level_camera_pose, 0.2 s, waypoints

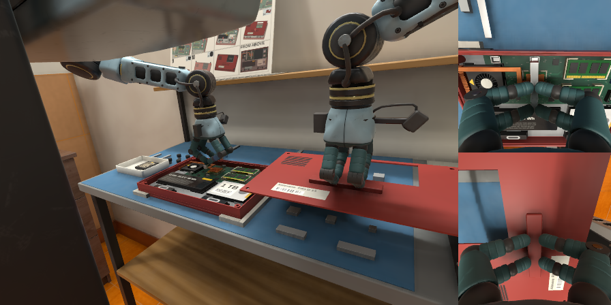R 173 196 368, 0 100 0, -57 0 -82, 9, tips 19 -13 108, 19 13 109, -19 13 109, -19 -13 109. L -72 232 648, 0 100 0, 82 -1 -57, 1, tips 19 8 109, 19 -9 108, -19 -9 108, -19 8 108. Base. Camera 1073, -3 30 95, 99 11 0
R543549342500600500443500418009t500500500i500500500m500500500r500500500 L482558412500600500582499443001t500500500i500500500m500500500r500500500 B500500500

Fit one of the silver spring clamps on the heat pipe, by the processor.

R543549342500600500443500418000t500515487i500478478m500478475r500522477 L482564412500600500582499443000t500497498i500504497m500504498r500496497 B501500500
